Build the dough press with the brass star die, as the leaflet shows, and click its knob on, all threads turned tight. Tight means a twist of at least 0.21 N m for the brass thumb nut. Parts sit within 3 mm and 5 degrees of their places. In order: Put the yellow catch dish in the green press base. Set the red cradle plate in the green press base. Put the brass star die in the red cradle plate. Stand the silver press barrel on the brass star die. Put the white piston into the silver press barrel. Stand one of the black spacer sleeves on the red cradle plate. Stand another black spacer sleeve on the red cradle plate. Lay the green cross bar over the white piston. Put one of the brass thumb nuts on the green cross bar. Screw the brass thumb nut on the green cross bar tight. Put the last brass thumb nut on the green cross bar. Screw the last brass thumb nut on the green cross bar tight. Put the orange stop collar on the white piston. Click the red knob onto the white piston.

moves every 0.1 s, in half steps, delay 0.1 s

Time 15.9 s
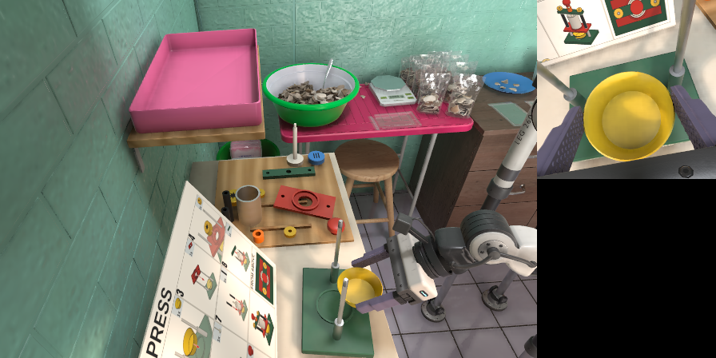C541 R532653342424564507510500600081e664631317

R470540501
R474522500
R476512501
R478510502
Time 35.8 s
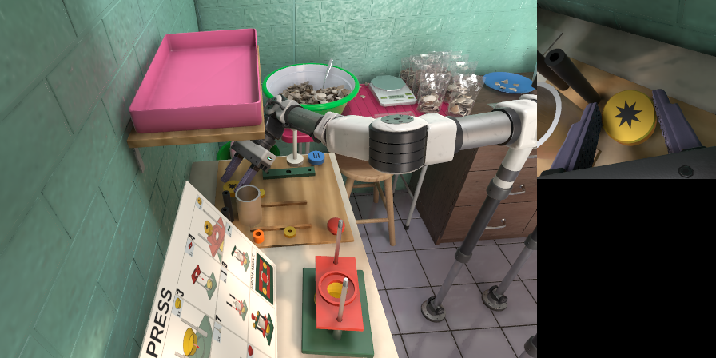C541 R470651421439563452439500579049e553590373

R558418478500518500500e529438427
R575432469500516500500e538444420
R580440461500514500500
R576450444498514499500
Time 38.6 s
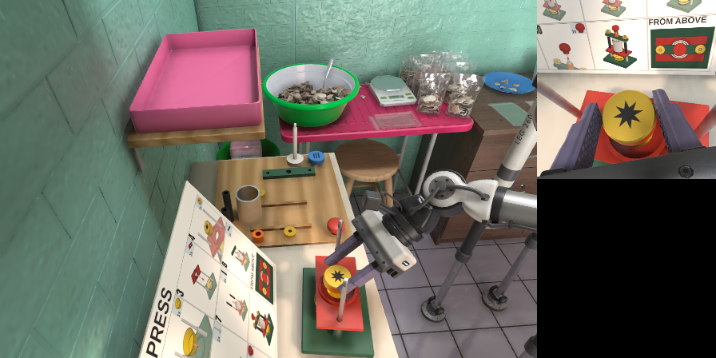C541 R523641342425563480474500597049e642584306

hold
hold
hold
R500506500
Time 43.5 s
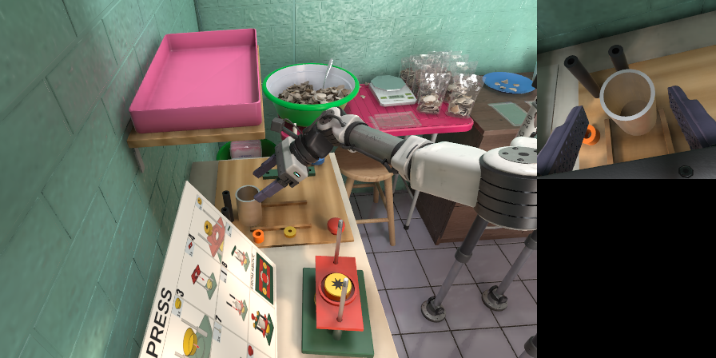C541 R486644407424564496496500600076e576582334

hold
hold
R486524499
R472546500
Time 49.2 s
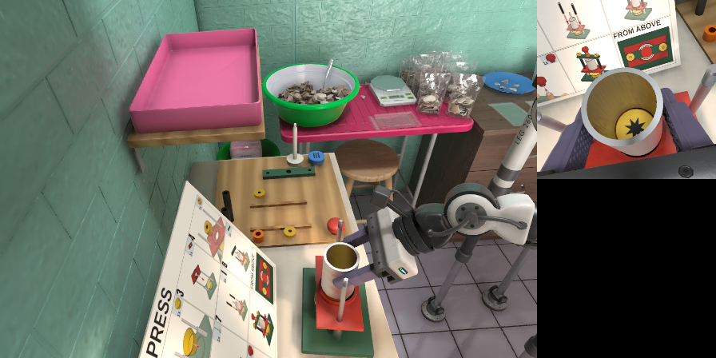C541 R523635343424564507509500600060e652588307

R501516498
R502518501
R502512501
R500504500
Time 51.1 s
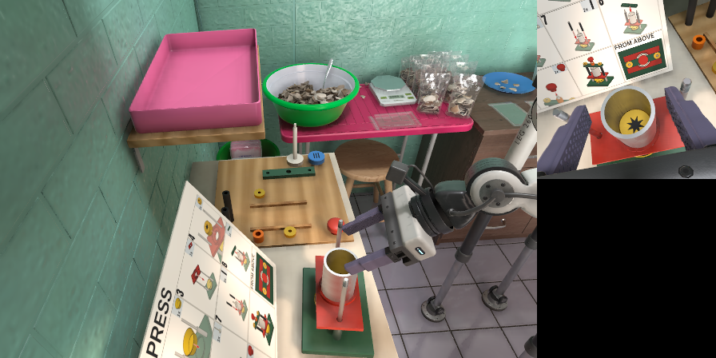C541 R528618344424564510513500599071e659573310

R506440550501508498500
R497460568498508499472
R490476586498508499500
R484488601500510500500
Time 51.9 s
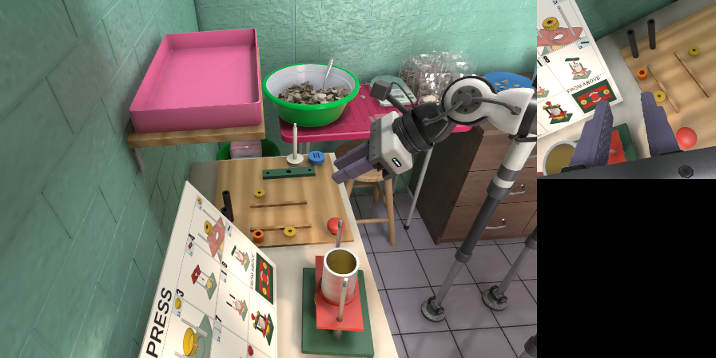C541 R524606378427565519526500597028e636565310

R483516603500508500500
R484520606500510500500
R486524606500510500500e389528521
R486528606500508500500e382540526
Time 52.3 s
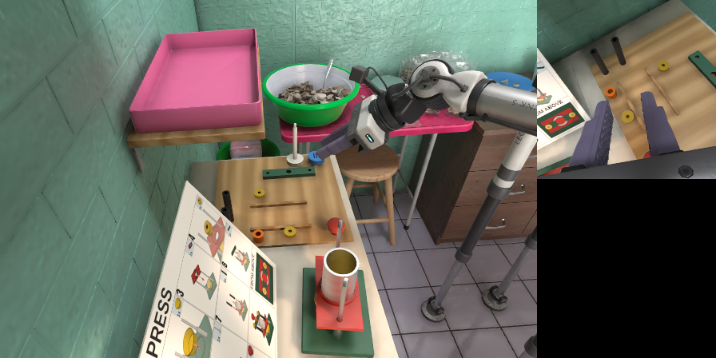C541 R521610400429566524532500595028e615565314

R490532608500508500500e386526539
R492534607500508500500e394510551
R495536605501508498500e400510557
R496538604501508498500
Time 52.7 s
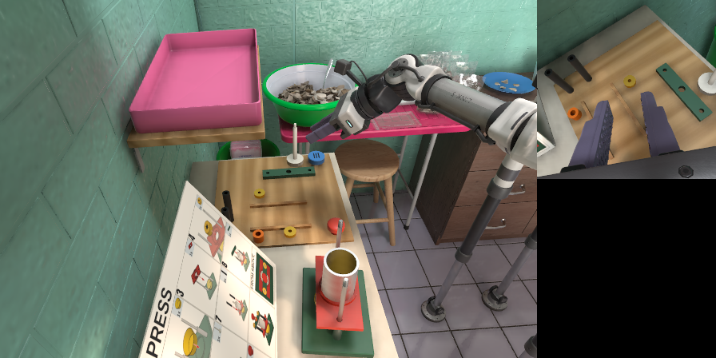C541 R519617422430566528537500593028e592569324

R496540604500508500500
R497542604500508500500
R497542604500508500500
R499538596500508500500e431520578
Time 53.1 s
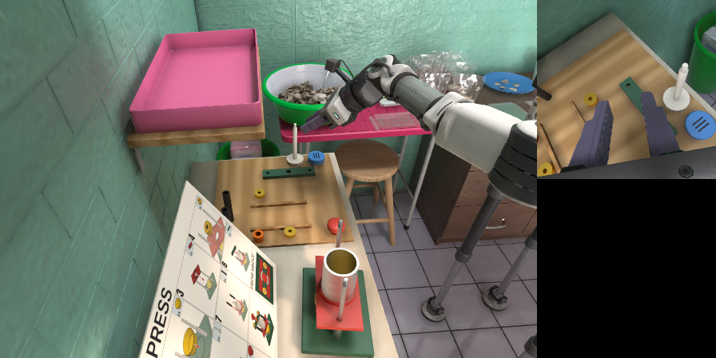C541 R518625444433567532542500591028e573575339

R499534584500508500500
R500522560
R500512528
hold
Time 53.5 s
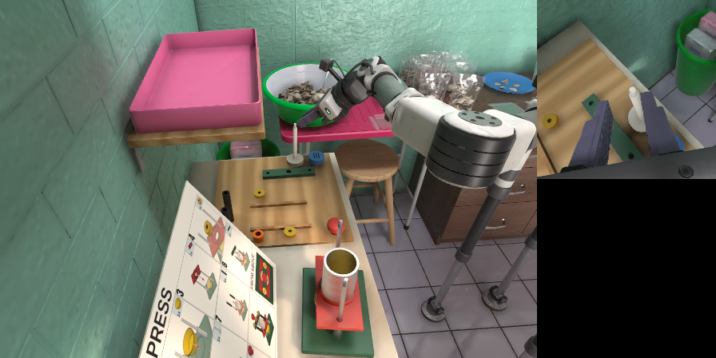C541 R518631460434567534546500589028e564578350

hold
hold
R494520504
R486538509
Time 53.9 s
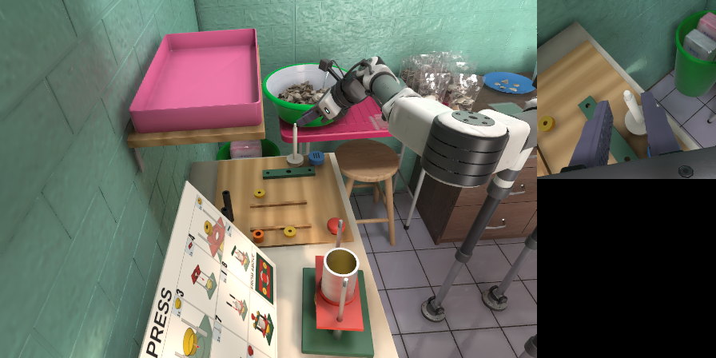C541 R517632460434567534546500589028e564579350

R481546510
R481542510
R483540510e490518515
R484536509e492516510
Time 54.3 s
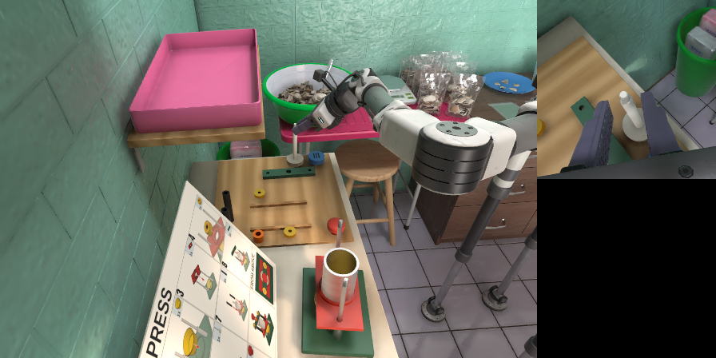C541 R514641462434567534546500589028e561585353

R487524506
R494514504
hold
R500502500
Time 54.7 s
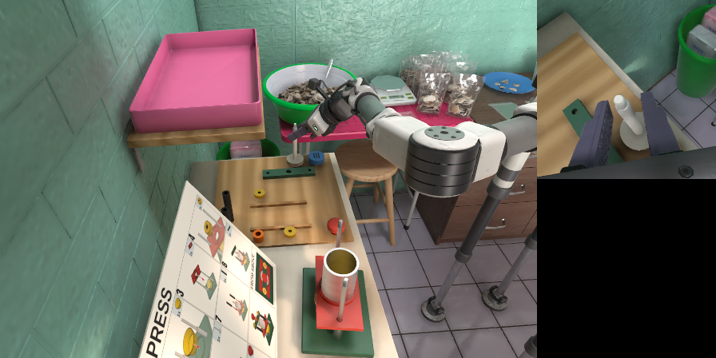C541 R512646463434567534546500589028e560587354

R501500498500500500472
hold
R500500500
hold
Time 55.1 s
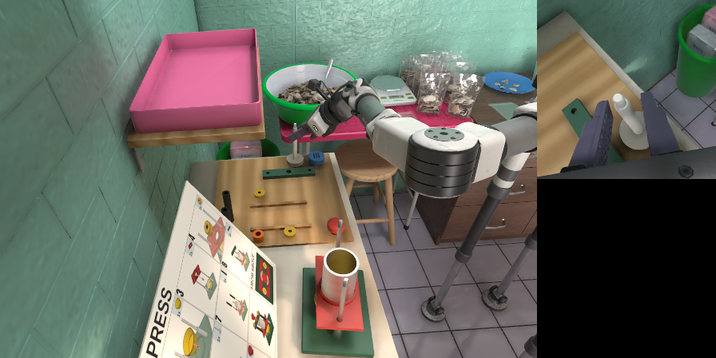C541 R512646463434567534546500589018e560587354

hold
hold
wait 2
R500468496
R501438486
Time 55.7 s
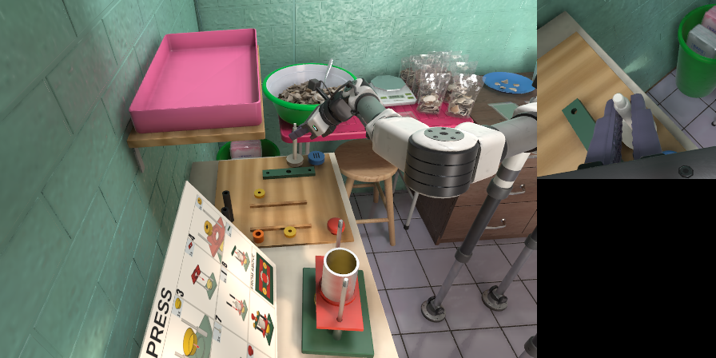C541 R512646463434567534546500589011e561586354

R506424457500496500500
R508430430500492500500e545446440
R510436414500492500500e558450428
R511438407500492500500e567454428
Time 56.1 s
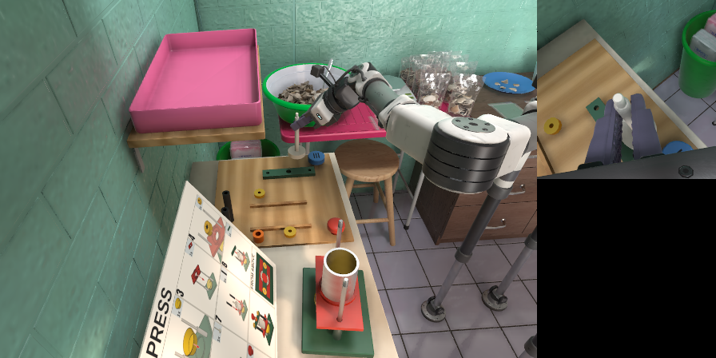C541 R513630452433567532543500590011e569576343

R511442406500490500500e574460428
R511442406500490500500e578464434
R511442406500490500500e583468438
R511442406500490500500e587470442
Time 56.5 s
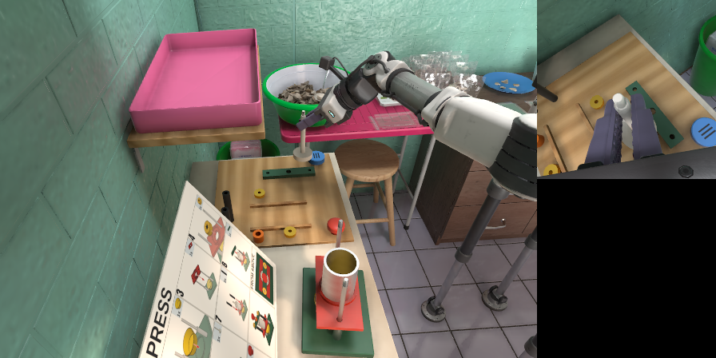C541 R515618433431567528537500593011e586568329

R511444406500492500500e592474448
R511444406500492500500
R511446406500490500500
R511448406500490500500
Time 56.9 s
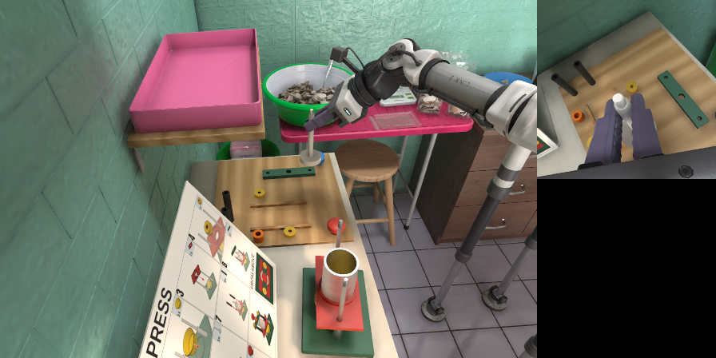C541 R518606413429567523531500595011e605564318

R510450403500490500500
R510452403500492500500
R509458413500492500500
R509466422500492500500
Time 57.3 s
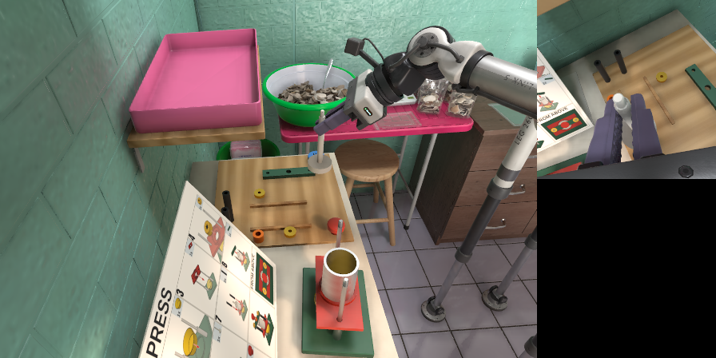C541 R520596393428567519525500597011e623565312

R509472424500492500500
R510472416500492500500
R511474407500492500500
R514480404500492500500
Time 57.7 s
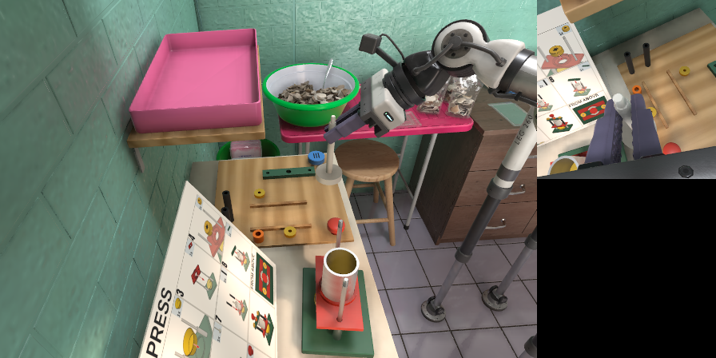C541 R522590376427567515519499598011e635569309

R512490415500492500500
R511502429500494500500
R507516434500494500500
R506530431500494500500
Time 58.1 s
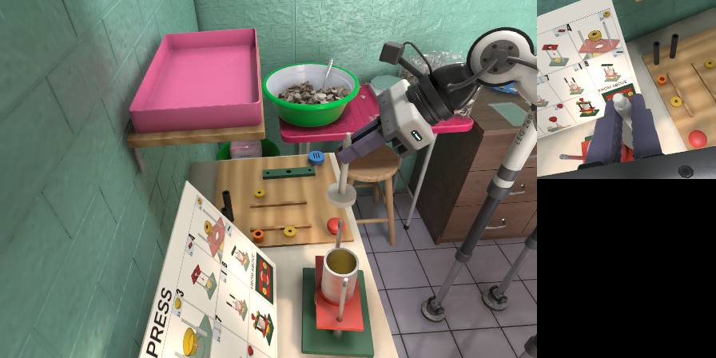C541 R525588359426566511515499599011e645574308

R499550433500494500500
R493562441500494500500
R491558458
R491542473
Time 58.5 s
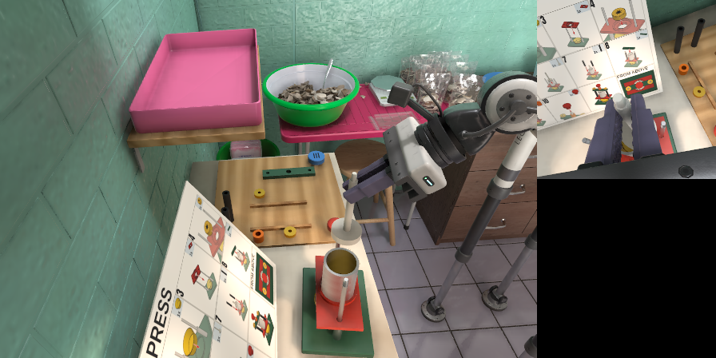C541 R524599345426567508510499599011e650583307

R494524487500498500500
R497514492
R499506497
hold
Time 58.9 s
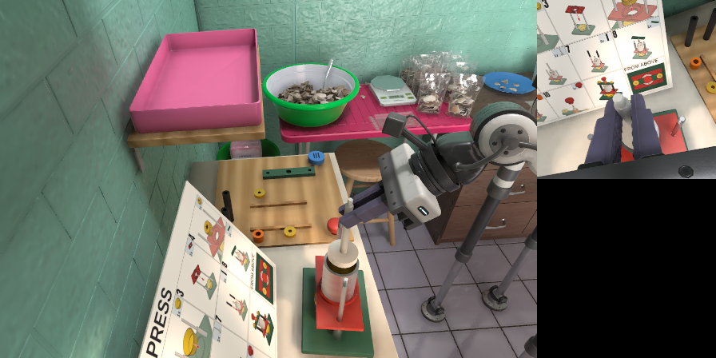C541 R523604343426567508509499600011e650585306

hold
hold
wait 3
R502506501
R499514502
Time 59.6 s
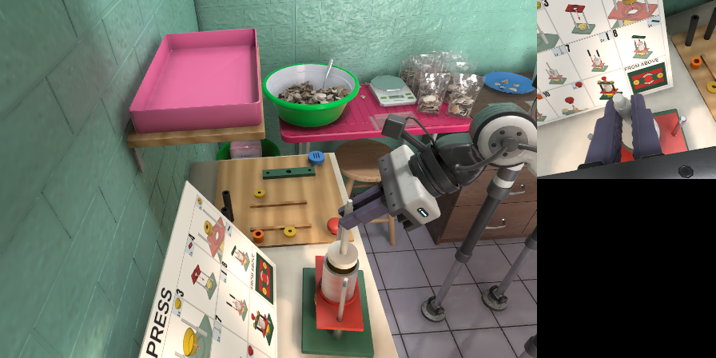C541 R523604343426567508509499600011e650585306

R499516502
R500512500
R500510500
R500510500
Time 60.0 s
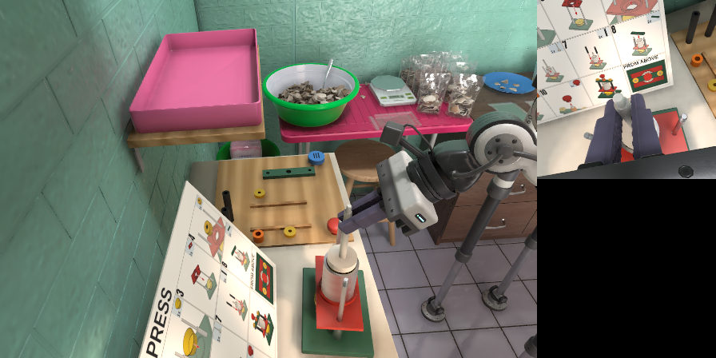C541 R523607343426567507509499600011e650587306

R500516500
R500522500
R500534500e504510500
R500544500
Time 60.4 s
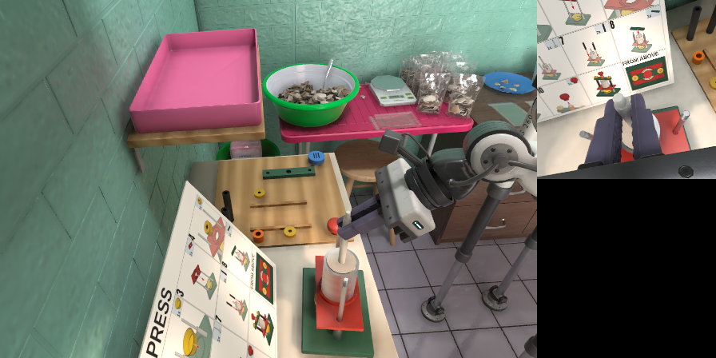C541 R523612343426567507509499600011e650589306

R502552501
R502554501
R500542500
R500526500
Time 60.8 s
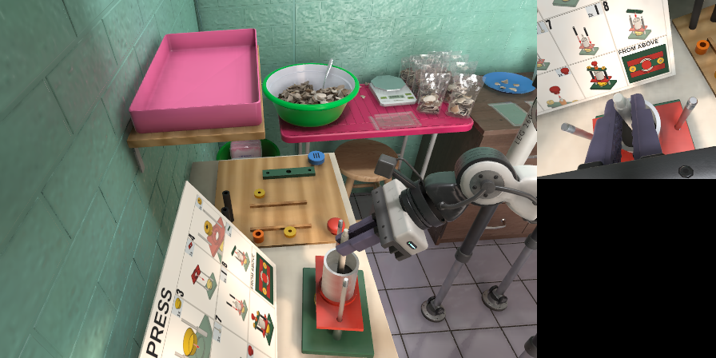C541 R523622343426566508510499600011e651594306

R501512498
R501504498
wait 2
R500500500500500500512
hold
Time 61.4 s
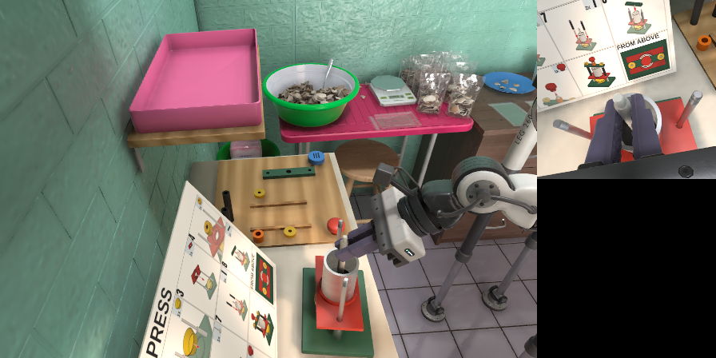C541 R523624343426567508510499600011e652595306

hold
hold
R496484500
R488454504
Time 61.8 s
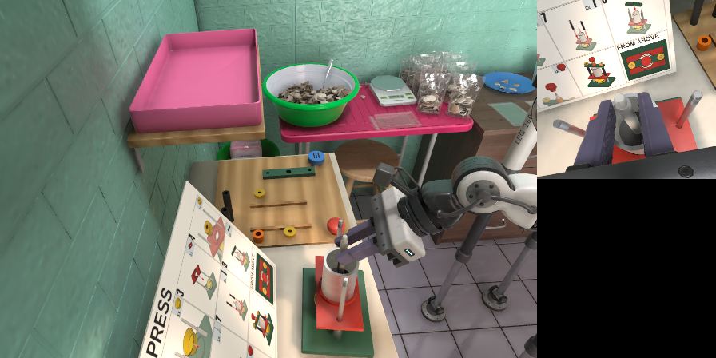C541 R523624343426567508510499600023e651594306

R472438517499502502512
R457444537
R446472554499502502500
R440506569
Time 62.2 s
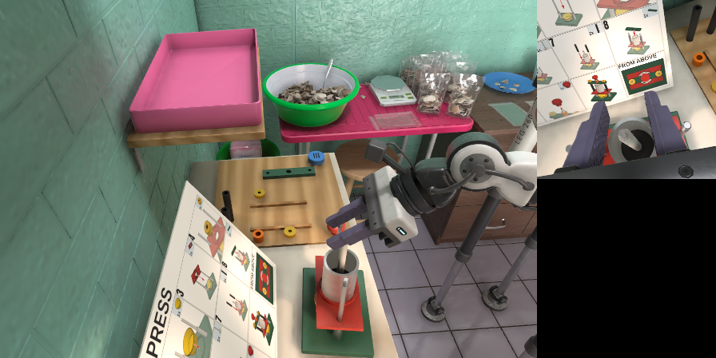C541 R517613348425566508510500599035e640588306

R439532577
R441540580501500503500
R442542580
R444544581499502504500
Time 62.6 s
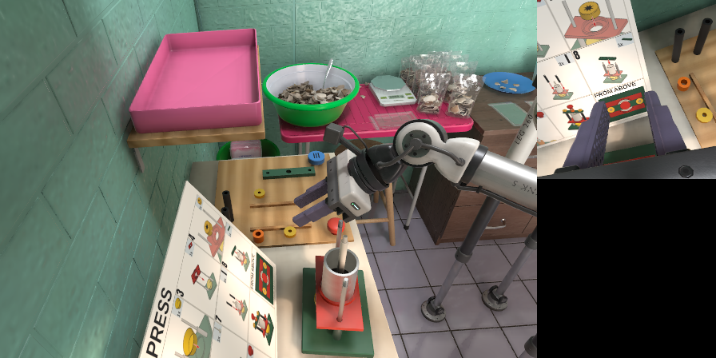C541 R504619364425565509511499599035e621590308

R442544580
R442542580
R442542580501500503500
R443542579e413526545
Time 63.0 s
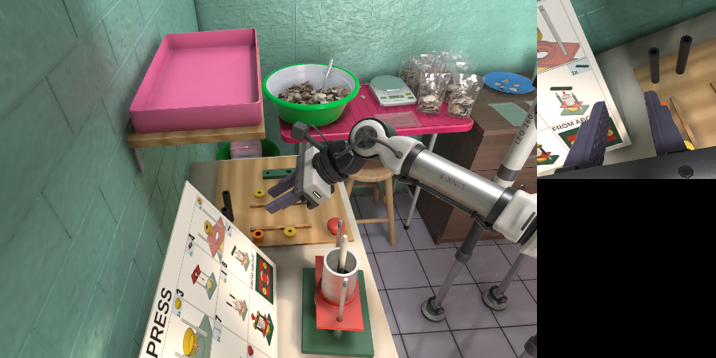C541 R492628381424564509512500599035e601596315

R441542578501502503500e419520548
R441540580e421526553
R446540576e430526552
R455534566e442522548
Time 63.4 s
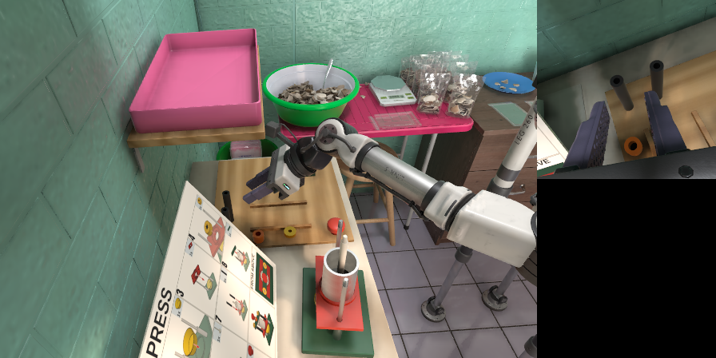C541 R480637397423563510513500599035e584601325

R468524543
R486510520
hold
hold
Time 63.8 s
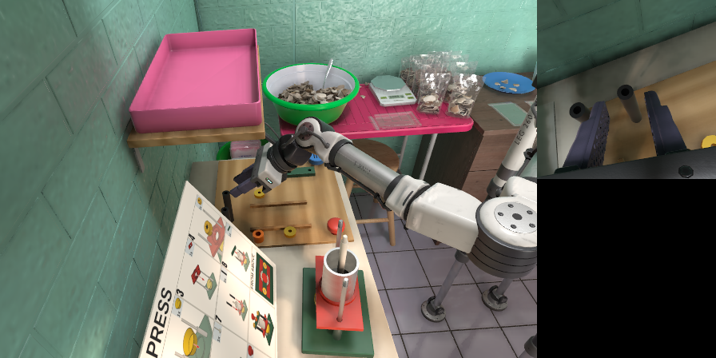C541 R474641405423563510513500599035e579603330

hold
hold
R484520502
R469538503
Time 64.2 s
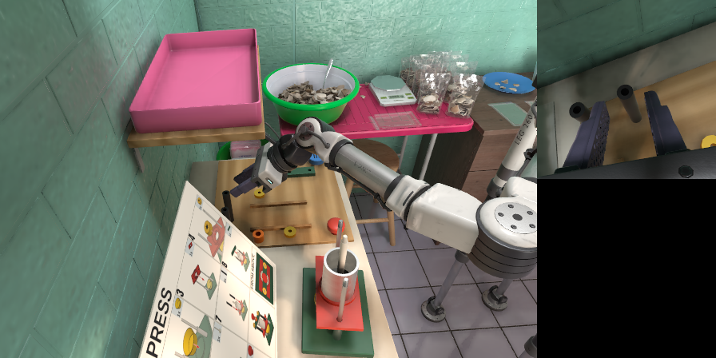C541 R473642405423563510513500599035e579604331

R464548503
R469542503
R480528503
R490514503
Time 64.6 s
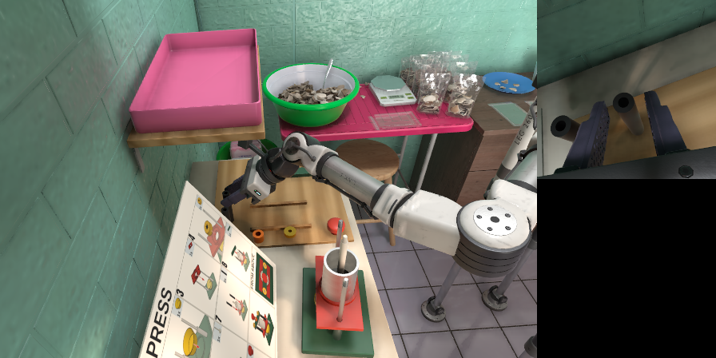C541 R467651406423563510513500599035e575609335

hold
hold
R500500500499500502474
hold
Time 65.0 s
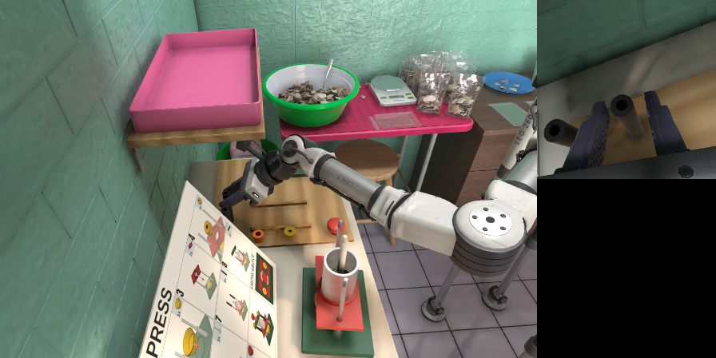C541 R467652406423563510513500599035e575609335

hold
hold
hold
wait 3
R500468500
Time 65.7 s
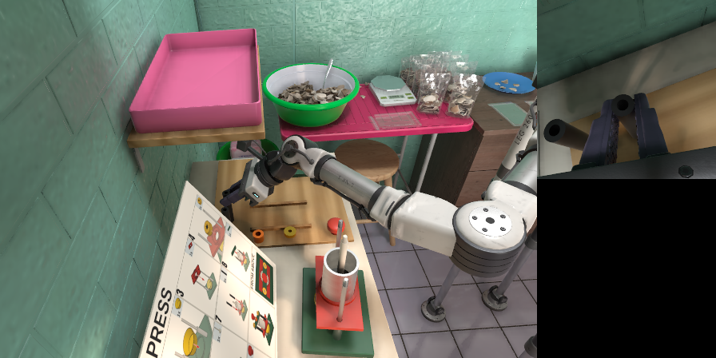C541 R467652406423563510513500599017e575609335

R503436499e498458493
R516420498e503448488
R535426492501498498500
R563442486500496500500
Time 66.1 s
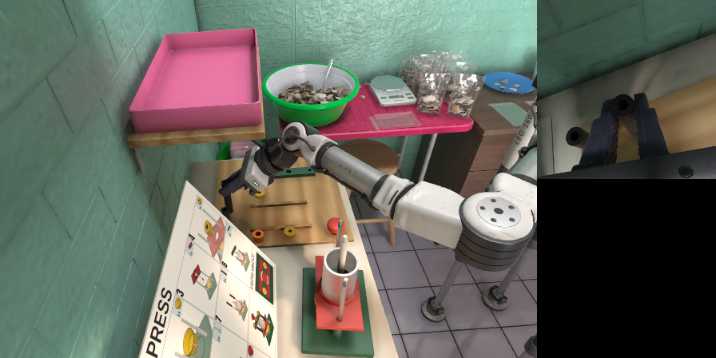C541 R469639405423563510513500599017e577601332

R587458476500496500500
R592462463500496500500
R586458450500496500500
R579454441500494500500e574470448
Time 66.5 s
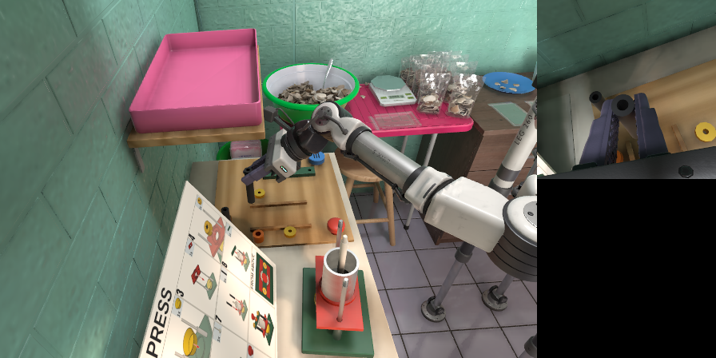C541 R486630399422563508510500600017e589597322

R574452437501494498500
R570448433501496498500
R568448432500496500500
R567448430500496500500
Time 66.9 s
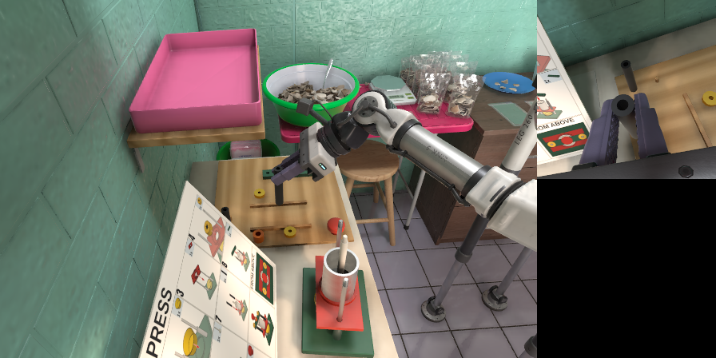C541 R501619386422563505506500600017e607591312

R565446429500496500500
R563446428500496500500e597472478
R560448431500494500500
R554454440
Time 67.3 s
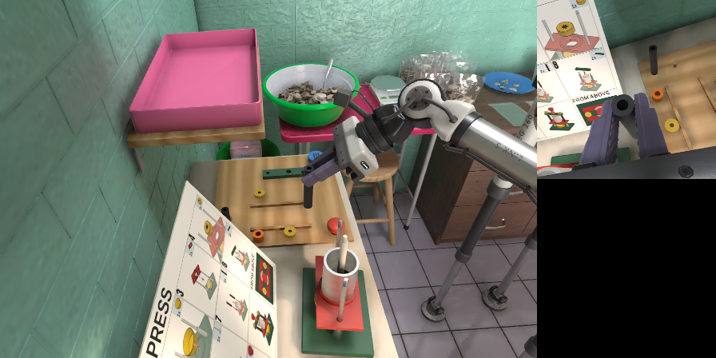C541 R515608372422562503503500600017e627586307

R545462451501496498500
R528474466
R517484479
R510492487
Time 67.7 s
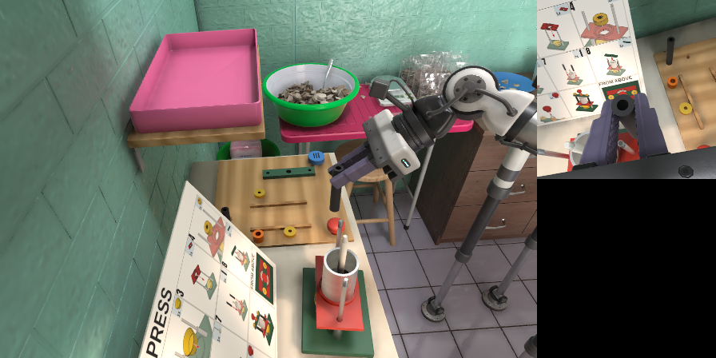C541 R523601363422563501501499600017e638585306

R507494492
hold
R501500498
hold
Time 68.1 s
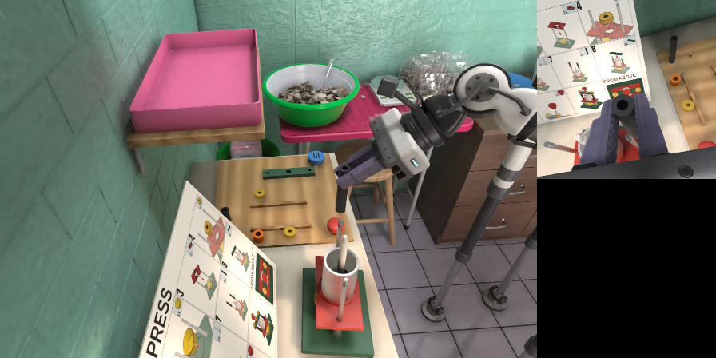C541 R524600361422563501501500600017e639585306

hold
R501506487
R501512477
R499514480
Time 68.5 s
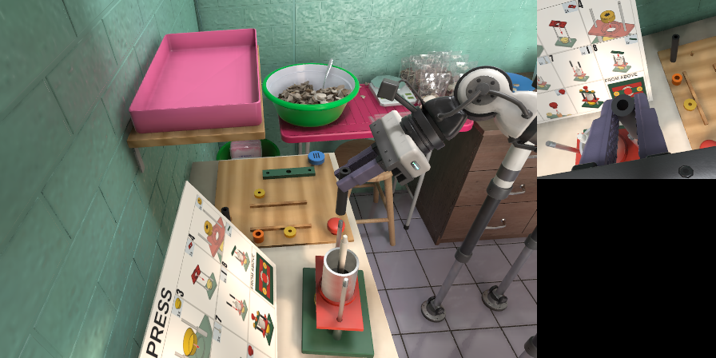C541 R524601359422563501501500600017e641587306

R499512491
R501512498
R500510500
R500510500
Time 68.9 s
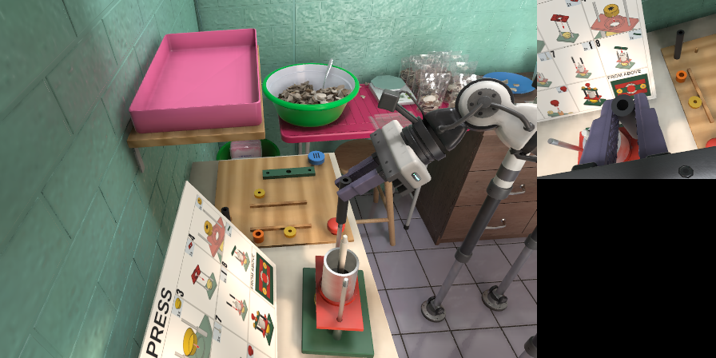C541 R524603357422563501501500600017e642589306

R500512500
R500516500
R500516500
R499512502
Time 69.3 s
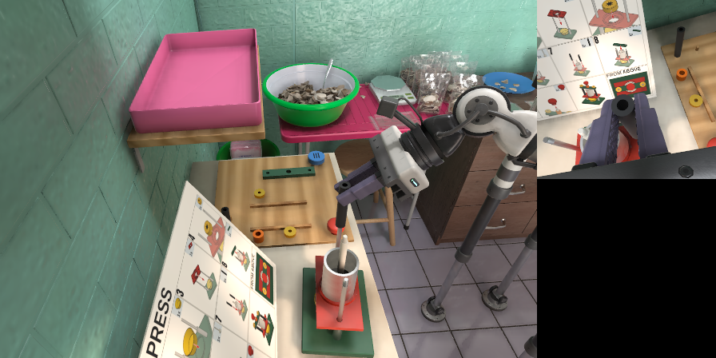C541 R524606357422563501501500600017e642591306

R501508503
R499504502
R496502499502500501500
R499500497
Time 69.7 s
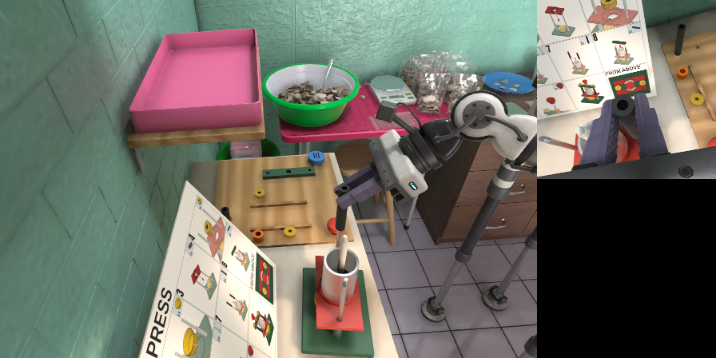C541 R524608358422563501501500600017e642591306

R501500496
R503500499
R504500501
R500500504
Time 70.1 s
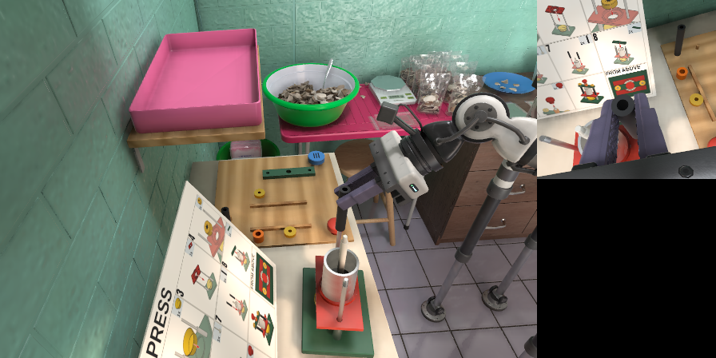C541 R525608357422563501501499600017e643592306

hold
R499502502
R500502500
hold
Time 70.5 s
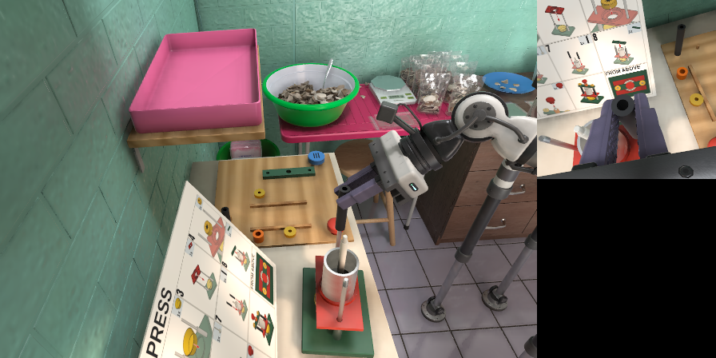C541 R524608358422563501501499600017e642592306

hold
R500532500
R498562499
R498578499
